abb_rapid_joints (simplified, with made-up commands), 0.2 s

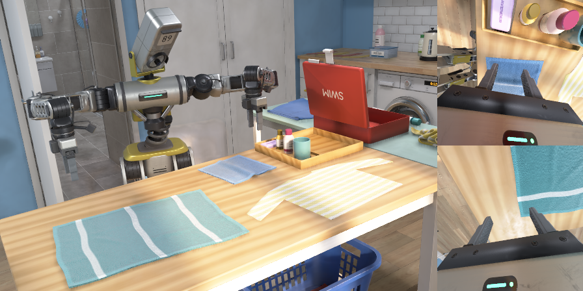R joints 101 45 -92 66 -85 97 -83, 550 -331 154, 3 1 -100, 97 24 3, 79. L joints 35 88 -17 125 99 -105 -39, 309 369 144, 0 0 -100, 97 25 0, 50. Torso joints 382. Base. Camera 1960 -198 650, -92 23 -32, 26 96 -7
T_ROB_R: MoveAbsJ [101.0,44.8,-91.9,65.9,-85.4,96.7,-82.8], v10, fine, tool0;
T_ROB_R: g_MoveTo 79.0;
T_ROB_L: MoveAbsJ [34.6,88.2,-17.1,125.0,98.9,-104.9,-38.6], v10, fine, tool0;
T_ROB_L: g_MoveTo 50.3;
Set_torso [382.1];
Set_base [0.0,0.0,0.0];

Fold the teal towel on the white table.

T_ROB_R: MoveAbsJ [100.3,44.4,-92.1,64.5,-85.9,95.7,-83.9], v60, fine, tool0;
T_ROB_L: MoveAbsJ [44.4,75.2,-22.0,124.3,93.6,-114.4,-32.3], v300, fine, tool0;
